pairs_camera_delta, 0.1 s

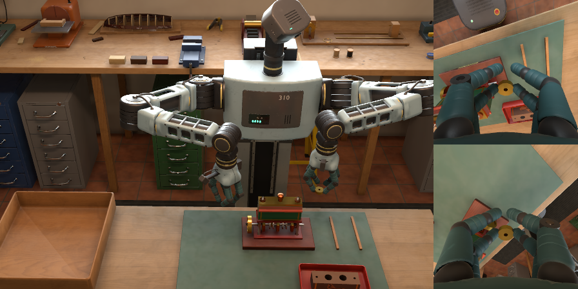R 26 161 1497, -1 81 59, -61 -47 64, 6, tips 19 -13 128, 19 9 127, -19 18 131, -19 -18 131. L 318 125 1539, 0 81 59, 95 18 -25, 10, tips 19 14 130, 19 -12 128, -19 -18 131, -19 18 131. Base. Camera 2026, 0 -81 -59

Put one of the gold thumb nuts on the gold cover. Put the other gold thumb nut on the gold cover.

R: position x=+29 y=-13 z=-26 rotation rx=-0.4 ry=-15.9 rz=-12.2 grip=-6 thumb thumb_x=+0 thumb_y=+11 thumb_z=-5 index index_x=+0 index_y=-16 index_z=-9 middle middle_x=+0 middle_y=-27 middle_z=-14 ring ring_x=+0 ring_y=+27 ring_z=-14 | L: position x=-16 y=-6 z=-41 rotation rx=+0.0 ry=-1.6 rz=-1.2 grip=-10 thumb thumb_x=+0 thumb_y=-13 thumb_z=-7 index index_x=+0 index_y=+20 index_z=-10 middle middle_x=+0 middle_y=+28 middle_z=-14 ring ring_x=+0 ring_y=-28 ring_z=-14 | base forward=+0 left=+0 turn_left=+0.0
